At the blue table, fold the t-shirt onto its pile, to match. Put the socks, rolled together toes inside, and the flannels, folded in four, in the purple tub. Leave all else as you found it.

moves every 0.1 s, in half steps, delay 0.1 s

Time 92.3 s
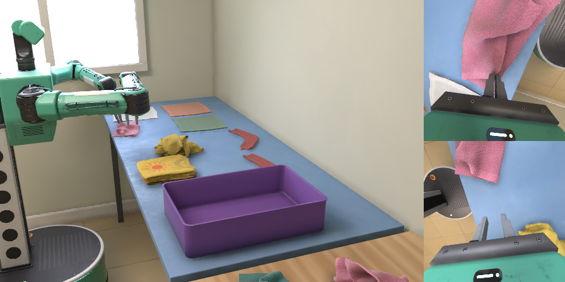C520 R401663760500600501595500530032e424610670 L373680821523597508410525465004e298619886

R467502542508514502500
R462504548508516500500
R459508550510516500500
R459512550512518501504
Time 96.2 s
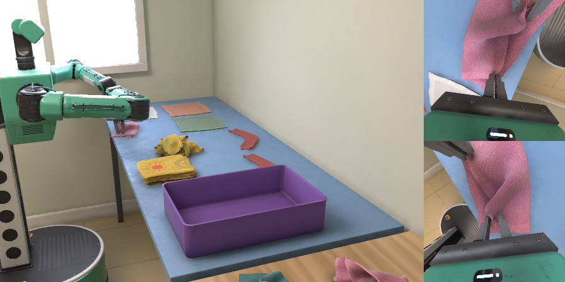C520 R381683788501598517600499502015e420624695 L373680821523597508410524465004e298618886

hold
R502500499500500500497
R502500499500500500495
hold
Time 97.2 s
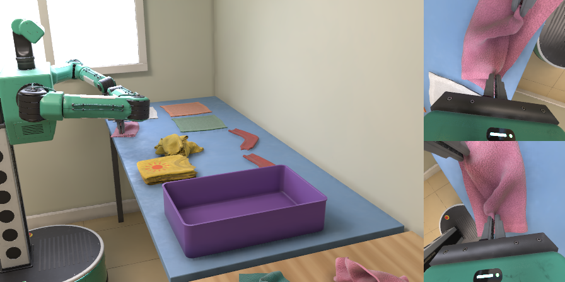C520 R382683788501598517600499502005e420624695 L373680822523597508410524465004e298618886

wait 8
R505490497499496498500 L502490500500502502500
R512478495497492497500 L506482501499504504500
R516470494495490497500 L510476502499504506500
R520464493493488494500 L511472505498502508500
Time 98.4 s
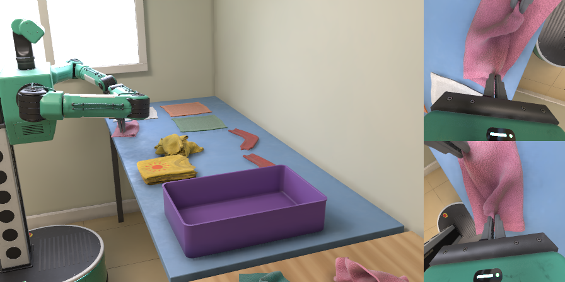C520 R384680787502599515600497506005e420621695 L375677822520598507408522466004e299617886

R521462491493486494500 L513472505498502508500
R520462493493486494500 L511472505498504508500
R518468492495488497500 L510474502498504508500
R514472495495490497500 L506480501499502506500
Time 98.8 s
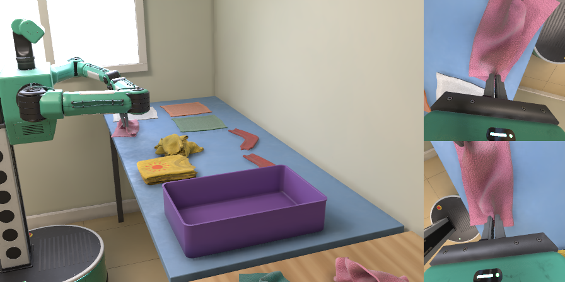C520 R389672786504599510599494516005e420615695 L377671824515599505407515468004e302614885

R507484496 L504488501
Re499490504
R499498498500498500500
hold
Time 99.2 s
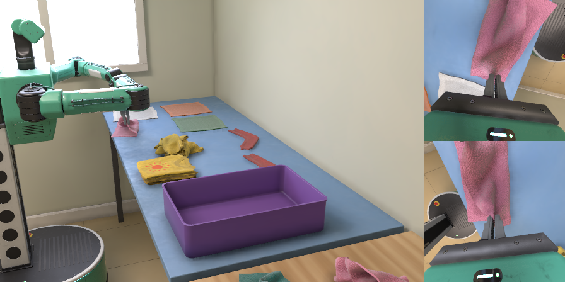C520 R390670786505600509598494519005e420613695 L378670824513599505406514468004e303614885

hold
R508490494500496500500 L505488503499500504500
R519480490498494501500 L510478511499500506500
R526472488495492503500 L515472514498502508500
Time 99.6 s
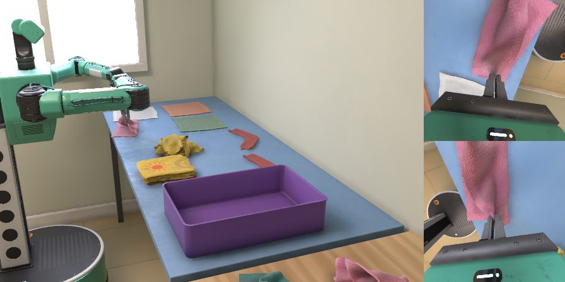C520 R392668785504600508598495521005e421612694 L379668826511599504406512467004e303613885

R529470489493490502500 L519472517498502510500
R535472492491488502500 L524472520495500511500
R539474493491488502500 L528474521495500511500
R539482499493490502500 L533482518498500510500
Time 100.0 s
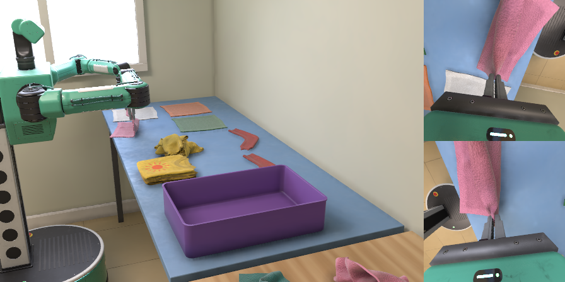C520 R399662784501600502596498529005e421608693 L385662830503600501405503468004e307611884

R542490504496492501500e499500506 L537490515498500508500e535492490
R545496509e498498508 L541496516e533492489
R547500511e498500510 L542498514
R547500511e497500512 L544500515
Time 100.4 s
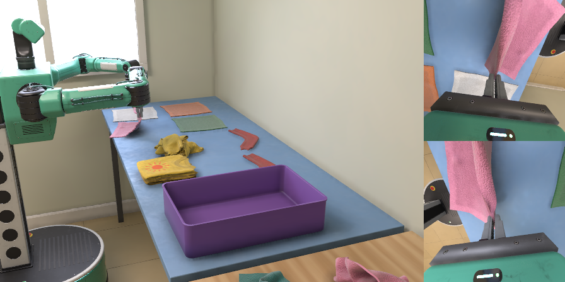C520 R410662786500600500595499532005e421608694 L394662834500600500405500468004e314610882

R547500511 L546500515
R546502513 L544502515
R546504513500498500500 L542502514
R542504512 L540504514
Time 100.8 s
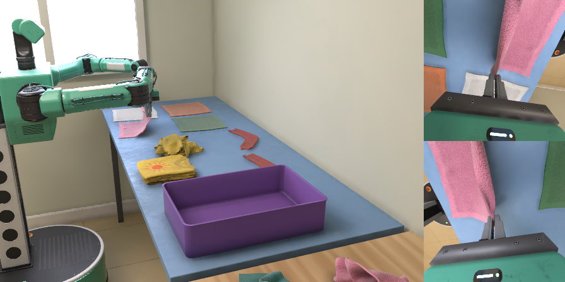C520 R420662789500600500594500533005e420609697 L404662838500600500405500468004e320611880

R539504509 L536504513
R535504508 L531504509
R529504507 L525504508
R516502504 L514502503
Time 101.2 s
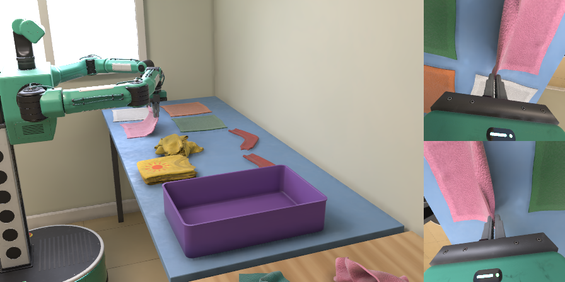C520 R428664792500600500594500533005e419610700 L411664840500600500405500468004e325611877

R504498499
hold
hold
hold
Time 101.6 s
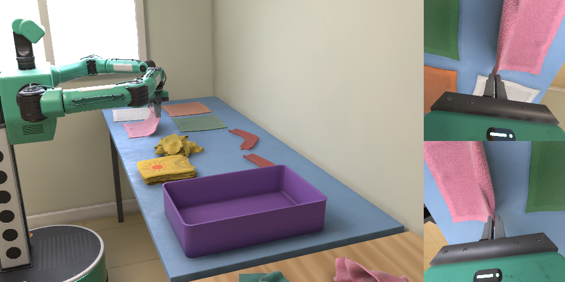C520 R429664792501600500594499533005e419610700 L412664840500600500405500468004e326611877

R493496494501500496500 L493496496502500499500
R486494490502500492500 L487494493503500495500
R480492487504500491500 L482494490504500491500
R479492487505500489500e504486482 L478494489505500489500
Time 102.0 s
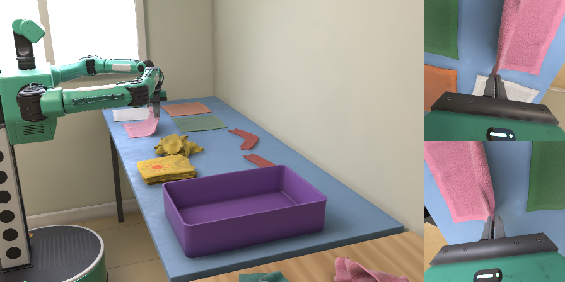C520 R426663791505600502594494532005e420609697 L410663839504600502405505468004e323611879

R475494486503500486500 L474496488505500487500e472498512
R473496485503500486500 L474496488505500487500e466494514
R471496485506500485500 L472496487506500485500
R469500484506500485500 L470498487506500485500
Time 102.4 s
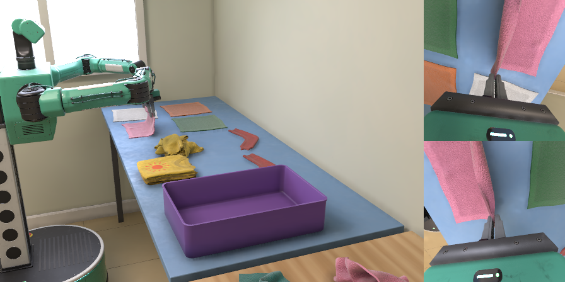C520 R421663788516599506593483532005e421605693 L404663837515599505407516468004e316611881

R467500484506500483500 L466498486506500483500
R465506483504498482500 L464504485506500483500
R465510483504498482500 L465510483506500483500
R465516481507500481500 L464516485506500483500
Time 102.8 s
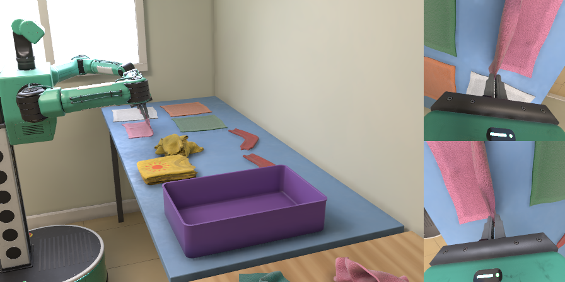C520 R413664786528596510590471531005e421604691 L397664834527596509409529469004e307612884

R465520481507500481500 L464520485507500481500
R465522483506500483500 L464522485509500481500
R468522486506500483500 L468522486508500483500
R472524487504500482500 L470522487506500485500
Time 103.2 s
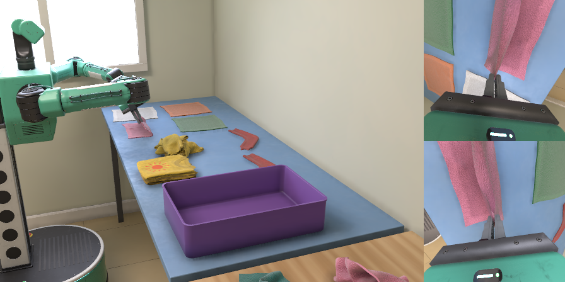C520 R406669782540590515585457529005e421605691 L390669831540591514414542471004e299615886

R474526488504500484500 L472524489506500485500
R474526488505500487500 L476526490506500485500
R478526489505500489500 L478526491505500487500
R482526490503500488500 L480526491505500489500
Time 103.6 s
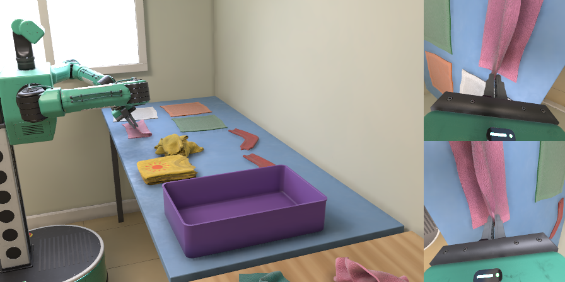C520 R401675780549585517581448528005e420608694 L384675829549585517419552472003e293619886

R485524492503502488500 L483522492504500491500
R485520494504500491500 L487518495504498493500
R491510496 L491510496
R497502495 L497502497500500498500e498496501
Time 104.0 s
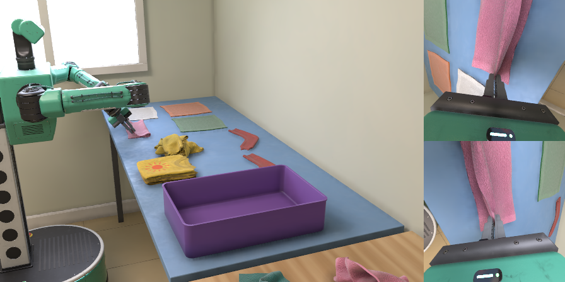C520 R398680780554582519577443527004e420611697 L382680828553583519422556473003e291621886

hold
hold
R500496498500502500513 L498496500500500498514
R500494498500502500531 L500494498502500499532
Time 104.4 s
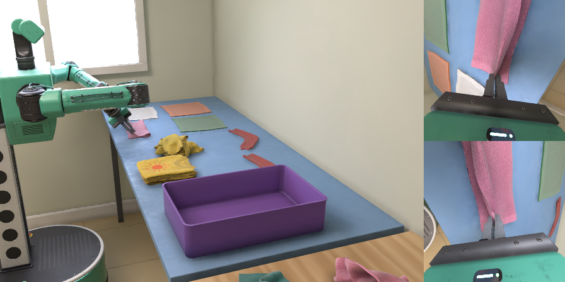C520 R398680779554582519578443527017e420610697 L381680828554582518422557473003e290620886

R499494498 L499492498
R499494498 L499492498500500500500
R499494498 L499494498
R497494497 L499494498
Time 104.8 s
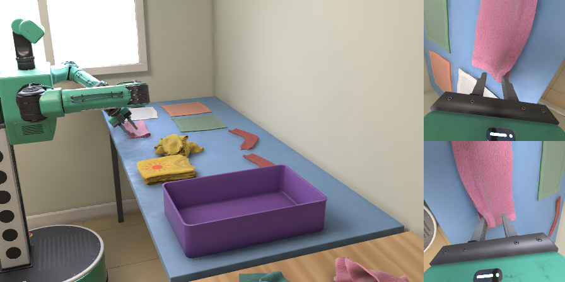C520 R398679779554582519578443526035e420610697 L381678828554582519422557473035e291620886

R491494494497500505500 L491494494498500508500
R485492492495500513500 L483492492494500515500
R481490491494500517500e502492492 L481488491494500517500
R480486491493500519500 L481484491494500517500
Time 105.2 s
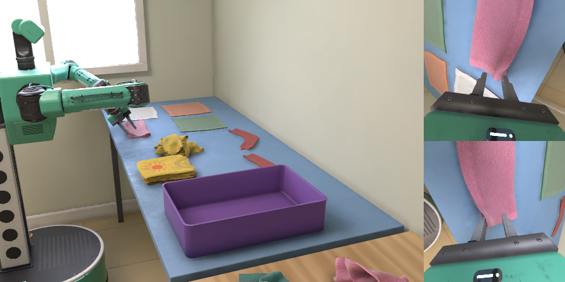C520 R395677778547587516582450528035e420609696 L379677827546587516418549471035e291618886

R479478493496500518500 L480480489494500517500
R479474493496500518500 L478474491494500517500
R480470491494500517500 L480468491496500518500
R481468491494500517500 L481468491496500518500
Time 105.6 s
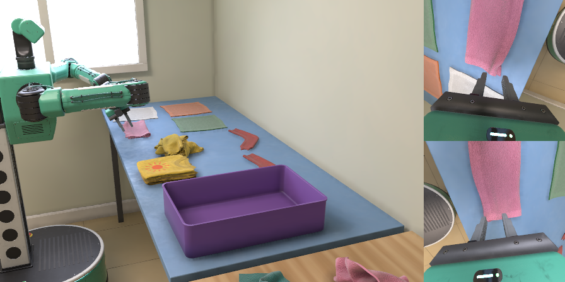C520 R391672777535593512588463530035e421607694 L374672826535593512412537469035e292615887

R489478495 L489478493
R497492497499500504500
hold
R499498498
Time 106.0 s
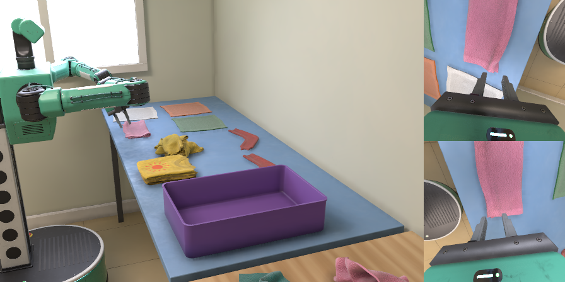C520 R390670777530595511590468531035e421607693 L373669825531595511411533469035e293614887

hold
hold
R505494489 L501496496498494501500
R510490482500500502500 L503494495495488503500
R514488477499500504500 L506492493495486503500
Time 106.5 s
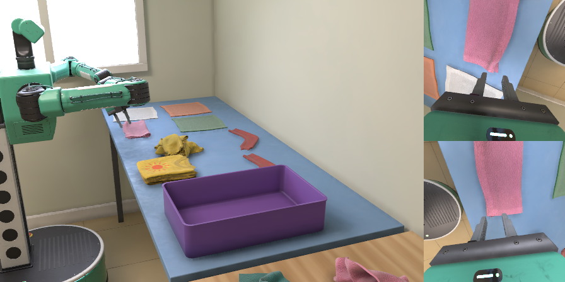C520 R391669775530595510590468530035e421606691 L374669825529595511412531465035e294614886

R516486475499500504500 L506490493496486501500
R517484473499500504500 L506490493495484503500
R517484473499500506500 L506492493495482503500
R519484472497500505500 L508492492495480503500
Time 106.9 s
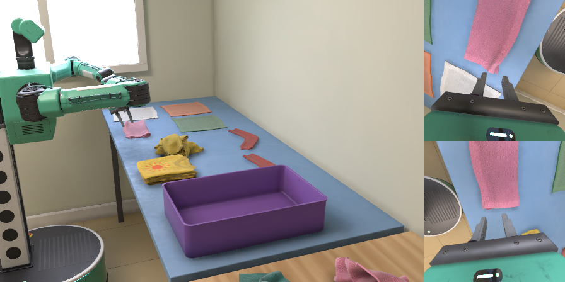C520 R395666770526596510591472531035e423605683 L375667824526596510416528453035e297614886

R522484470497500505500 L509492490493480502500
R524482469499500506500 L509492490493478504500
R526482469499500506500 L509492490493478504500
R526482469499500506500 L511492488493476504500e526494496
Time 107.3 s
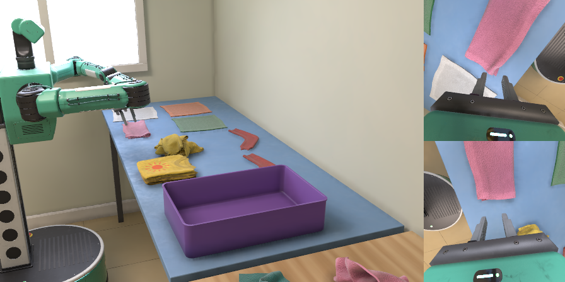C520 R400662763522597508592477531035e423604674 L377666822521597509424522439035e302614885

R528482470499500506500e499488463 L511494488493476504500e528492494
R528482470497500505500e499486463 L513494487493474504500
R530482470497500505500e501498463 L513494487493474504500
R532482471498500508500e499498463 L514496485491474504500
